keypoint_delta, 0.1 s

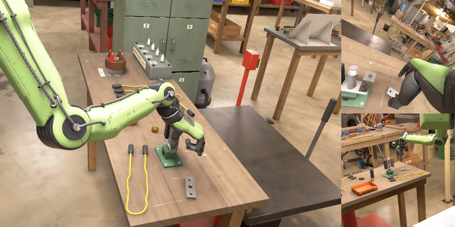R 122 594 803, 0 100 1, 100 0 3, 45, tips 16 6 125, 15 88 126, 6 43 74, -10 41 65. Base. Camera 705, 6 50 86, 99 -12 0

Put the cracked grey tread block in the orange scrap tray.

R491485520509500494493500500t500504499i500491499m500501501r500500501 B500500500
